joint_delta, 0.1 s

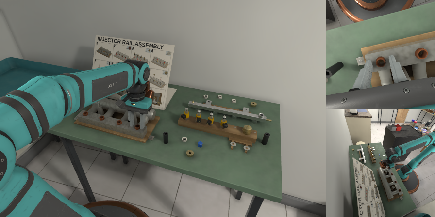R joints -29 -18 127 0 80 -1, 376 173 60, -14 -8 -99, -49 87 0, 36. Camera 50 -420 671, 48 62 -62, 78 -63 -3

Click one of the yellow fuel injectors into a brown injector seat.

R502476496500480498500
